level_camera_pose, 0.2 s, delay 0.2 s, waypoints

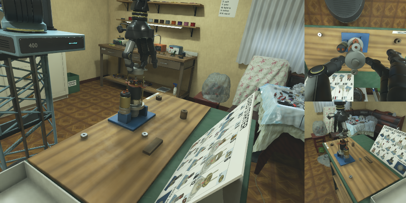R -48 166 769, 1 100 0, 52 0 85, 56, tips 0 -41 176, 30 98 175, 0 38 178, -30 100 174. Base. Camera 426, 4 38 92, 100 -10 0
R488542442501600500552500585056t500500500i500500500m500500500r500500500 B500500500

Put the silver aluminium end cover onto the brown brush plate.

R488543442501600500552499585042t500516496m500476494
